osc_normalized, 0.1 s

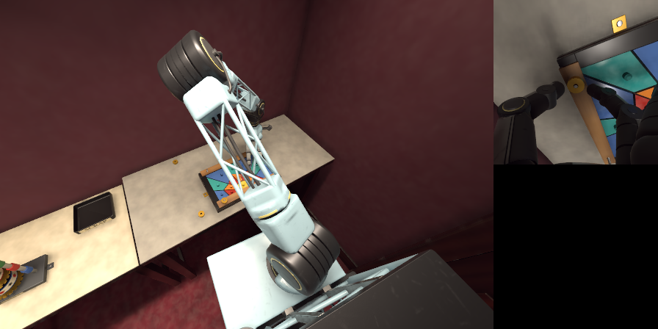R 672 -147 924, 1 1 -100, -96 30 -1, 35, tips 0 -30 176, 30 123 159, 0 28 178, -30 121 160. Base. Head -24 52. Camera 9 174 1706, 57 -25 -79, -40 -92 0

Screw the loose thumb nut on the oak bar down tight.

[0.001, 0.004, 0.001, 0.000, 0.002, 0.289, 0.52, 0.000, 0.000, 0.000, 0.000, 0.000, 0.000, 0.000, 0.000, 0.000, 0.000, 0.009, -0.006, 0.000, 0.000, 0.000, 0.000, 0.000]
